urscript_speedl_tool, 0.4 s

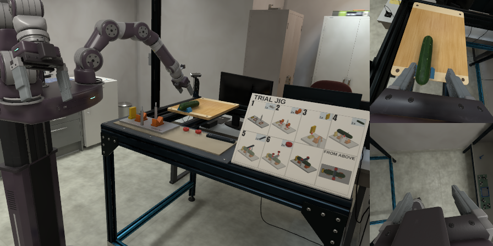R -320 151 634, 30 88 -36, -50 -18 -85, 94. L 23 333 1661, 38 74 55, 82 1 -58, 70. Base. Camera 477, 1 31 95, 100 -4 0

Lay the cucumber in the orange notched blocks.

speedl(in_tool([0.000, 0.000, 0.000, 0.00, 0.00, 0.00]), a=5) # right
rq_move(0) # right
speedl(in_tool([0.007, -0.048, 0.107, 0.07, 0.00, -0.03]), a=5) # left
rq_move(65) # left
set_base([0.000, 0.000, 0.000])
